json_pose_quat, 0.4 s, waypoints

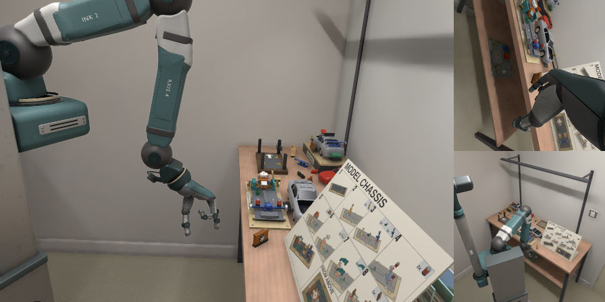R 251 -341 79, -24 -24 -94, 83 -55 -7, 46, tips 15 4 124, 15 89 125, 6 43 74. Base. Camera -370 -702 539, 86 41 -32, 44 -90 3
{"arm": {"position": [0.251, -0.341, 0.079], "rotation": [0.050, 0.865, 0.470, -0.167], "gripper": 0.046, "thumb": [0.015, 0.004, 0.124], "index": [0.015, 0.089, 0.125], "middle": [0.006, 0.043, 0.074]}, "base": [0.000, 0.000, 0.000]}

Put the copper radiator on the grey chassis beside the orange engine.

{"arm": {"position": [0.310, -0.434, 0.077], "rotation": [0.098, 0.838, 0.500, -0.193], "gripper": 0.036, "thumb": [0.015, 0.010, 0.124], "index": [0.015, 0.083, 0.125], "middle": [0.006, 0.043, 0.073]}}
